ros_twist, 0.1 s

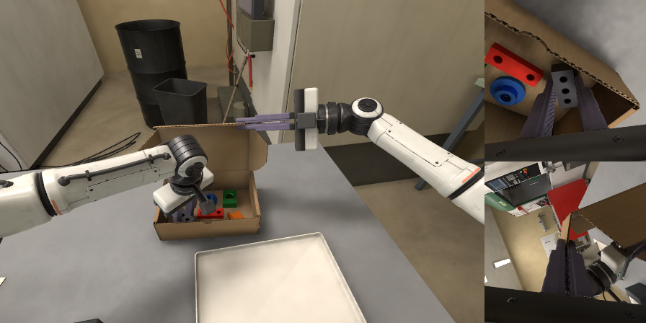R 610 -96 259, 30 94 -14, -49 2 -87, 3. L 556 73 25, 23 18 -96, -61 79 0, 28. Base. Head -10 40. Camera 153 -15 534, 76 -13 -64, -17 -98 0

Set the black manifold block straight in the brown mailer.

right_twist: {linear: {x: 0.000, y: 0.000, z: 0.000}, angular: {x: 0.00, y: 0.00, z: 0.00}}
right_gripper: {position: 0.000}
left_twist: {linear: {x: 0.001, y: 0.000, z: -0.012}, angular: {x: -0.07, y: -0.02, z: -0.30}}
left_gripper: {position: 0.000}
cmd_vel: {linear: {x: 0.000, y: 0.000}, angular: {z: 0.00}}
head: {pan: 0.00, tilt: 0.00}
